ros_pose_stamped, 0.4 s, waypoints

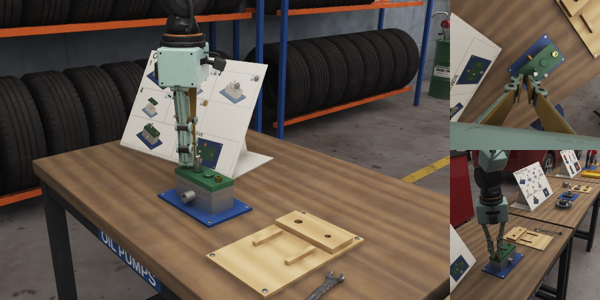R 686 309 100, 0 0 -100, -8 -100 0, 12. Base. Camera 873 -644 467, -10 93 -34, 99 11 -1
pose: {position: {x: 0.6864, y: 0.3094, z: 0.1004}, orientation: {x: -0.999, y: 0.039, z: 0.000, w: 0.000}}
gripper: {position: 0.0119}
base: {forward: 0.0000, left: 0.0000, turn_left: 0.000}

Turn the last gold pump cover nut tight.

pose: {position: {x: 0.6863, y: 0.3095, z: 0.1003}, orientation: {x: -0.932, y: 0.363, z: -0.001, w: -0.002}}
gripper: {position: 0.0002}
base: {forward: 0.0001, left: -0.0001, turn_left: 0.000}
